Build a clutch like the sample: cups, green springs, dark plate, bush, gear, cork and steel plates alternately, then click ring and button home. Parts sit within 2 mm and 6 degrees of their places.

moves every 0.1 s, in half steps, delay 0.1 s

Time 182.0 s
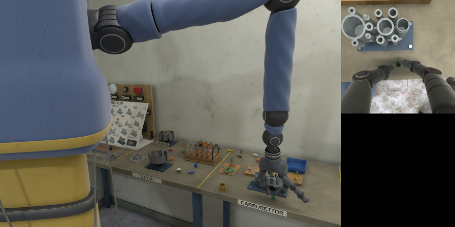C513 R601644493509599512580500441070t500480677i515518679m485626655e584450461

R498510500e505516528
Re504512520
hold
R498498498
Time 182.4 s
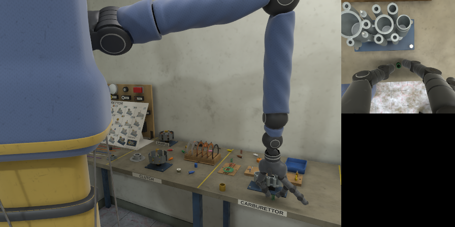C513 R602646493509599512580500440070t500480677i515518679m485626655e585451465

hold
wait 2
R496496498
hold
hold
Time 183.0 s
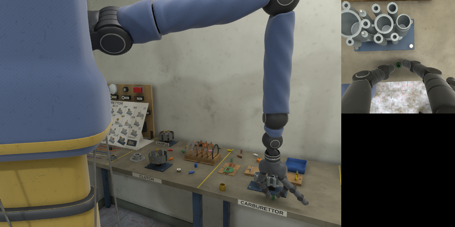C513 R601646493509599512580499441070t500480677i515518679m485626655e585451465

hold
Rt500506500i500491498
hold
R498496500i500492498
Rt500503500i500494499
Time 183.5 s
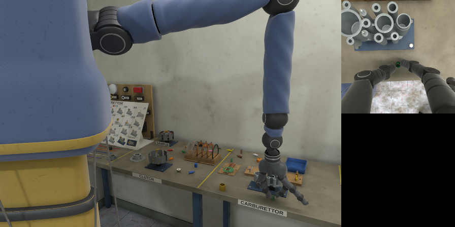C513 R601646493509599512580499441063t500484677i515513678m485626655e585451465

Rt500505499i500492498
Rt500507499i500492498
Rt500508498i500490497
Rt500509497i500489496
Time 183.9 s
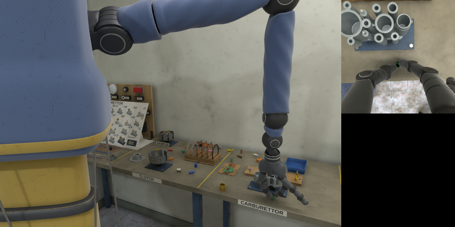C513 R601646493509599512580499441062t500485677i515511678m485626655e585451465

Rt500509496i500488495
hold
hold
R498466500
